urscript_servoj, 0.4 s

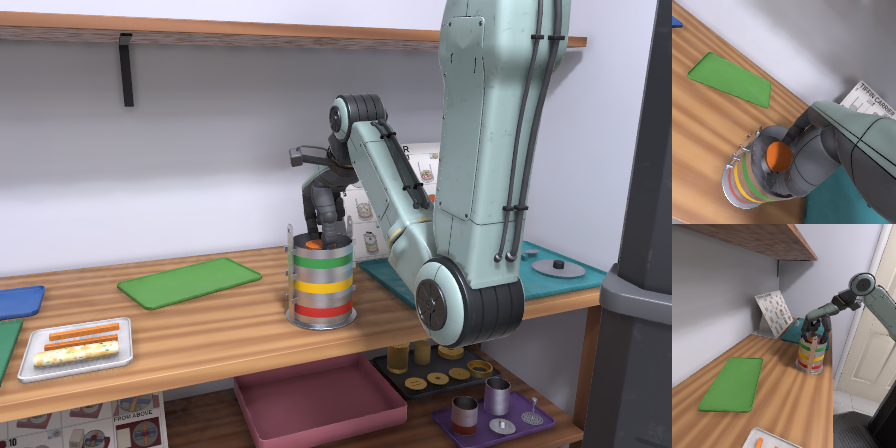R joints 31 -4 133 -2 -92 3, 449 -208 146, 0 0 -100, 83 -56 0, 33, tips 20 19 148, 20 90 150, 8 54 76, -13 51 68. Torso joints 737. Base. Camera -114 542 433, 56 -79 -26, -82 -58 1
servoj([0.5384, -0.0690, 2.3138, -0.0401, -1.6034, 0.0459])
rq_move(181)
set_thumb([0.020, 0.019, 0.148])
set_index([0.020, 0.090, 0.150])
set_middle([0.008, 0.054, 0.076])
set_ring([-0.013, 0.051, 0.068])
set_torso([0.737])
set_base([0.000, 0.000, 0.0000])

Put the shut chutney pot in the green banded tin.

servoj([0.5378, -0.0758, 2.3085, -0.0407, -1.5895, 0.0474])
rq_move(215)
set_thumb([0.019, 0.027, 0.147])
set_index([0.021, 0.082, 0.149])
set_ring([-0.013, 0.052, 0.067])
